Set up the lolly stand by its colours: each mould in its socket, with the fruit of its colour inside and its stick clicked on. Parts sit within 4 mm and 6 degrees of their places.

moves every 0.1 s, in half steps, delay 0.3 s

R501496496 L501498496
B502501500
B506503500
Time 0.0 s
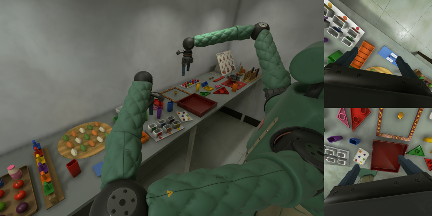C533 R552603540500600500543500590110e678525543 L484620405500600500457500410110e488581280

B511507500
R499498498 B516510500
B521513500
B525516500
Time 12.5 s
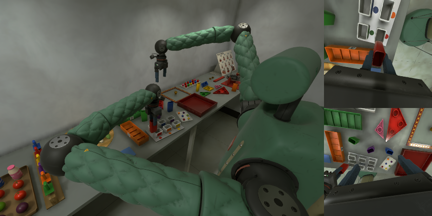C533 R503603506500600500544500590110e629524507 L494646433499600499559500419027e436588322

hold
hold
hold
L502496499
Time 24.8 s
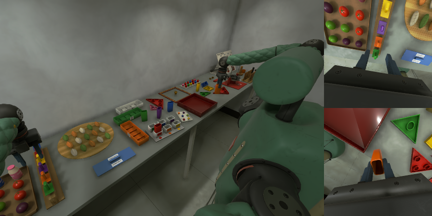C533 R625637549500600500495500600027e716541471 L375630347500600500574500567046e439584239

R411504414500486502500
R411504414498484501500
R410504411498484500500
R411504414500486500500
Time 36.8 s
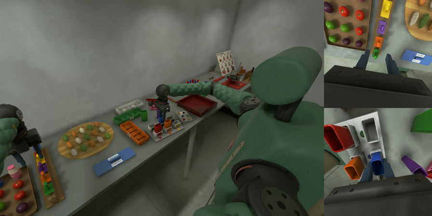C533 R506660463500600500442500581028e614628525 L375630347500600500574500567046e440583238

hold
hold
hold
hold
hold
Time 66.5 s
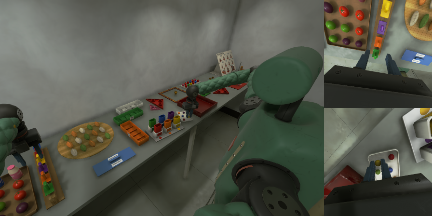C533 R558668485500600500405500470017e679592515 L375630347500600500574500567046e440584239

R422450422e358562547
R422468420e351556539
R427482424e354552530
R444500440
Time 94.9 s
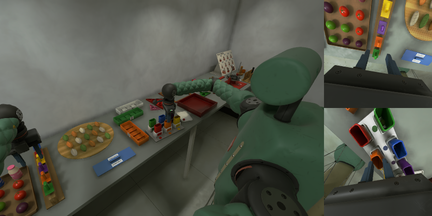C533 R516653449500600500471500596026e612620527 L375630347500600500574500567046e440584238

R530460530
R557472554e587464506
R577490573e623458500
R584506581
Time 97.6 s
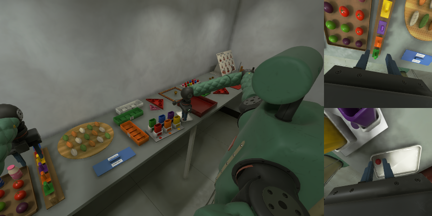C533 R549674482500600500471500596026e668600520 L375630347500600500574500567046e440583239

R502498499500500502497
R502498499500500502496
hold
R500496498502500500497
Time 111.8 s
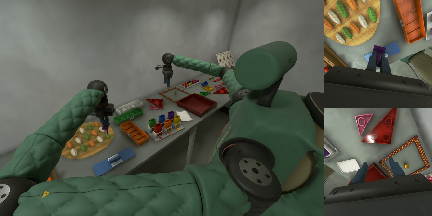C533 R516630544500600500471500596060e640603545 L436632411499600500600501494011e429581287

L604498573500534500500
L603498571502534500500
L604498573502534499500
L606498574500534498500
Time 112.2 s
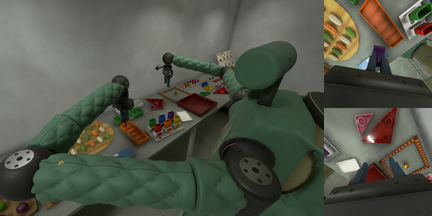C533 R516630544500600500471500596060e640603545 L458632427500600499595500469011e428580308

L604498573500534500500e520500619
L605498571502534500500e526498619
L605498571502534500500e530504618
L603498571500532500500e535506615
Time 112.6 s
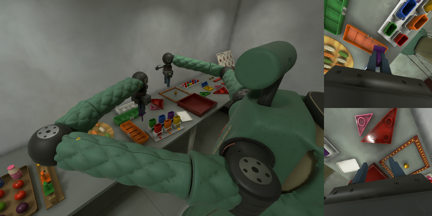C533 R516630544500600500471500596060e640603545 L481632444500600500584500446011e431580331

L602500573500532498500e542510619
L599500570502526499500e545508609
L595502567502518500500e549506606
L573510550502510500500
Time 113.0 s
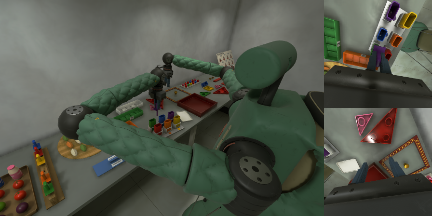C533 R516631544500600500471500596060e639603546 L503633460500600499568500427011e439579356

L547514529
L520508511
L506502499500500500500
hold
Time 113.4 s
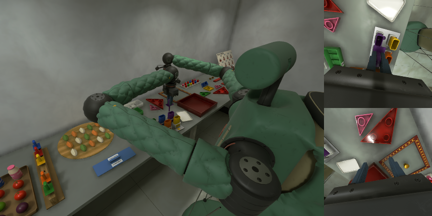C533 R516630544500600500471500596060e639603546 L521635473500600500559500419011e447580372

hold
L500520498
L499544498
L499554498500498500500
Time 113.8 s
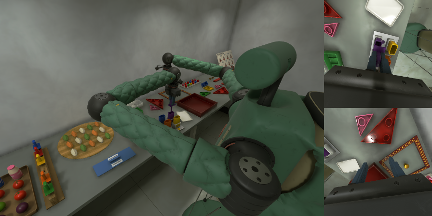C533 R516630544500600500471500596060e639603546 L523636474500600500559500419011e448580373

L499554498
L501544496
L503528497
L503520497
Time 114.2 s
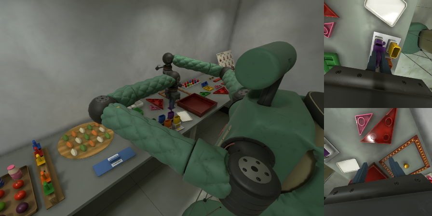C533 R516630544500600500471500596060e639603546 L523644474500600500559500419011e447585373

L501518496
L500512498
hold
hold
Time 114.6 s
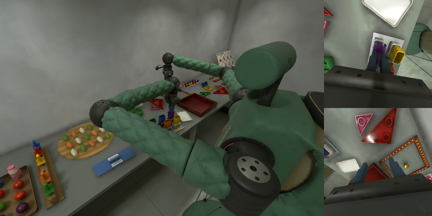C533 R516630544500600500471500596060e639603546 L523652474500600500559500419011e447589373

L501506496500500500521
L501500496
hold
L501494496
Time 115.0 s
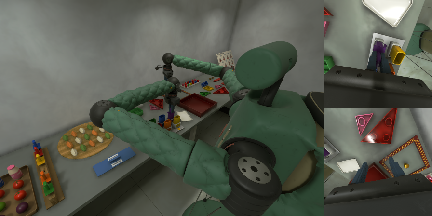C533 R516630544500600500471500596060e639603546 L523652474500600500559500419011e447589374

L501470496
L497440495
L478414487500496500500
L454408477500492500500
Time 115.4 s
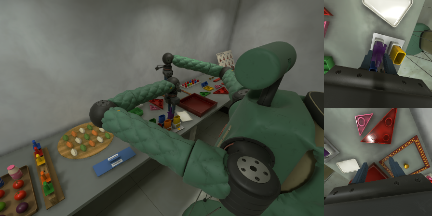C533 R516630544500600500471500596060e639603546 L523652474500600500559500419032e447588373

L420438463500484500500
L396474453500476500500
L385496449500472500500
L383504448500468500500
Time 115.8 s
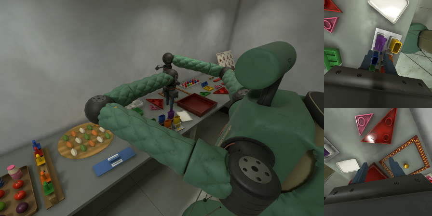C533 R516630544500600500471500596060e639603546 L517636472500600500562500421032e445581368

L385506449500466500500
L385506447500468500500
L387506447500470500500
L381506448500468502500
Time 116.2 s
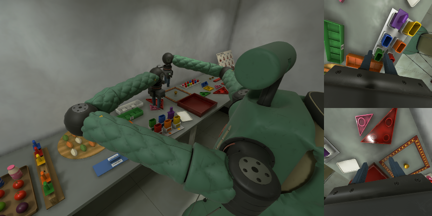C533 R516630544500600500471500596060e639603546 L493634462500600500576500435032e436580349

L383506448500466502500e485510431
L387506449500468500500e489510440
L385508449500468500500e491510440
L383508446500468500500
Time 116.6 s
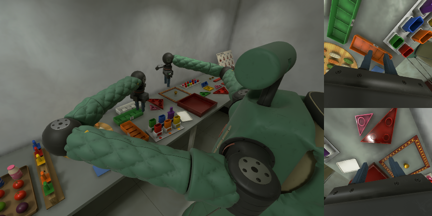C533 R516630544500600500471500596060e640603545 L464636450500600500591500459032e430583326

L385506447500468502500
L385506449500468502500
L385506449500468500500
L385506449500468500500
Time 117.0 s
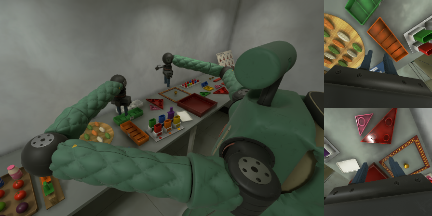C533 R516630544500600500471500596060e640603545 L439638439501600500598499482032e428584311

L383506446500468502500
L383506446501468502500
L383506448501468502500e501504488
L385506449500466502500e501504496
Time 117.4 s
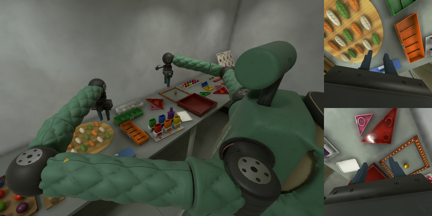C533 R516630544500600500471500596060e640602545 L413640429501600500600499507032e428586302

L385504449500466500500
L385504449500468500500
L383506446500468502500
L387506449500470502500
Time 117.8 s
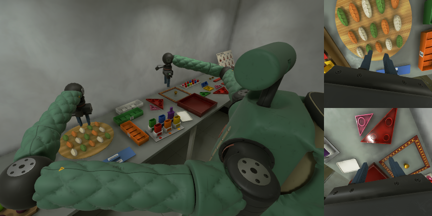C533 R516630544500600500471500596060e640603545 L387642418500600500595500531032e428587297

L385506449500470502500
L387506449500470502500
L387508449500474502500
L392508450500482502500
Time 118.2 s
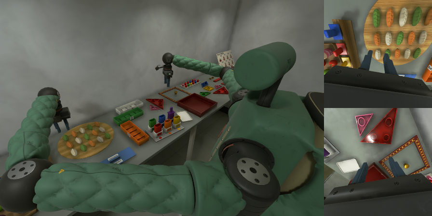C533 R516630544500600500471500596060e640603545 L361644407501600500585499553032e428589299

L416504462501492502500
L445500473501496502500
L475498486
L493496494
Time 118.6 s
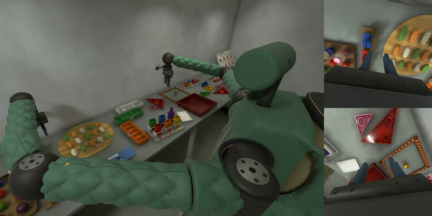C533 R516630544500600500471500596060e640603545 L340646398501600500575500566032e427590306

hold
hold
hold
hold
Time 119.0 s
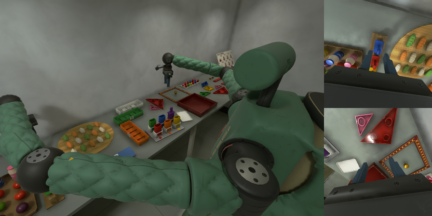C533 R516630544500600500471500596060e640603545 L332646395500600500574500567032e428591310

L502518499
L502540499
L502550499
L502550499
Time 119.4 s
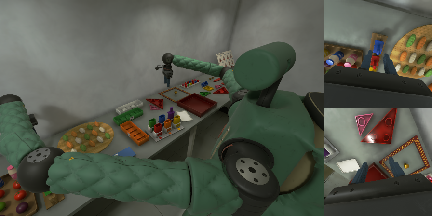C533 R516630544500600500471500596060e640603545 L332648395500600500574500567032e427591310

L502538499
L503526497
L503512497
hold
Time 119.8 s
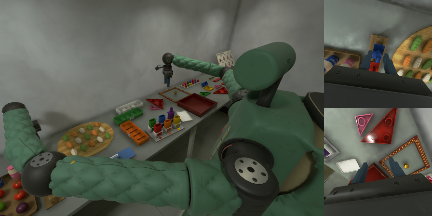C533 R516630544500600500471500596060e640603545 L332658395500600500574500567032e427596310

hold
hold
hold
L502498499500500500475
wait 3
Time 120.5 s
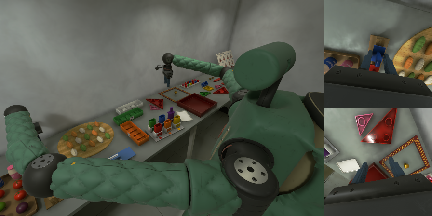C533 R516630544500600500471500596060e640603545 L332660395500600500574500567032e427598310

L501498496
hold
L501486496500500500495
L501462496
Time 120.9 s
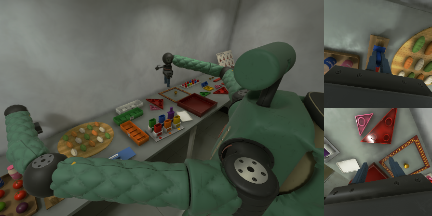C533 R516630544500600500471500596060e640603545 L332660395500600500574500567011e427598311

L503428497
L505398497500502500500
L516390504500504500500
L535404510500508500500e500456516
L557438519500516500500
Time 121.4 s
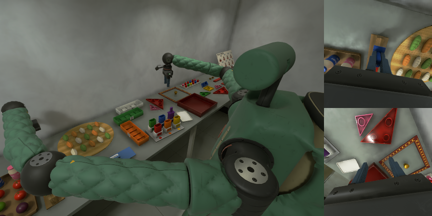C533 R516630544500600500471500596060e640603545 L332650395500600500574500567011e428591310

L583470530500524500500
L603498536500528498500
L609500542500532498500
L615500543500534498500
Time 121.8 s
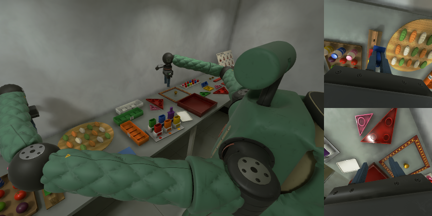C533 R516630544500600500471500596060e640602545 L341633399499600500580501560011e428583303

L621500544500534498500
L619500544500534498500
L617500546500534498500
L619500546500536498500
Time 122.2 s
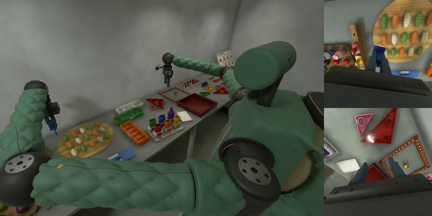C533 R516630544500600500471500596060e640602545 L365634408499600500592501539011e428583296

L617500544500536498500e498502524
L621502544500536498500e499498533
L621500544500534500500e498504536
L619500546500534500500e498508545
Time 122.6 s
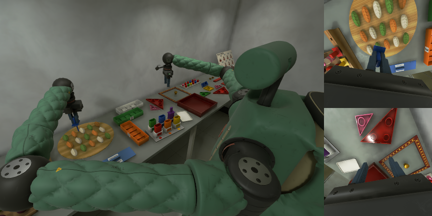C533 R516630544500600500471500596060e640603545 L391634418499600500599501513011e428583296

L617498544500534498500e498508545
L617500544500534498500e498508551
L617498546500536498500e499504555
L615500543500534498500e502504564
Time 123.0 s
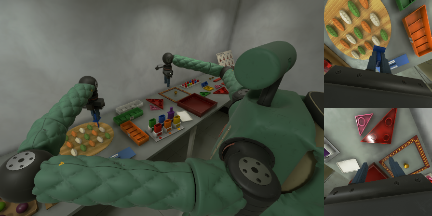C533 R516630544500600500471500596060e640603545 L413634427499600500600501490011e428582300

L619498544500534500500
L615498543500534500500
L617498544500534498500
L619500544500536498500
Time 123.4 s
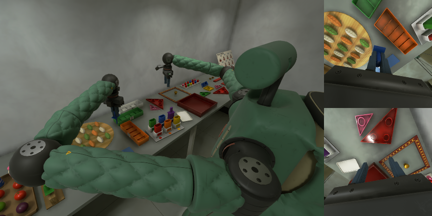C533 R516630544500600500471500596060e640603545 L442635438500600500593500462011e428581313

L617500544500536500500
L615498543500532500500
L620498542500532498500
L614498541500528498500
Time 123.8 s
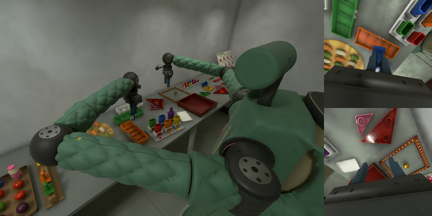C533 R516630544500600500471500596060e640603545 L465635446500600500581500441011e430582325

L610498540502522499500e528502591
L599498535502516500500e528500582
L574498525500508500500e524502565
L544498514
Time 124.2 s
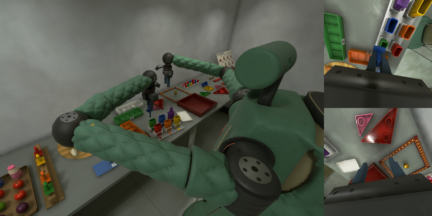C533 R516630544500600500471500596060e639603545 L493635457500600500563500423011e435581347

L516498504
hold
hold
hold
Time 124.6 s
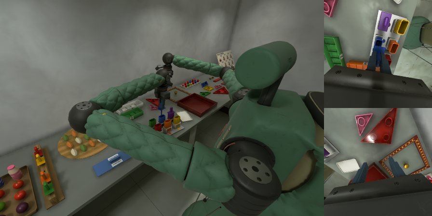C533 R516630544500600500471500596060e639603546 L506636462500600499559500419011e439580356

L504520499
L504544499
L502556499500502500500
L500552498
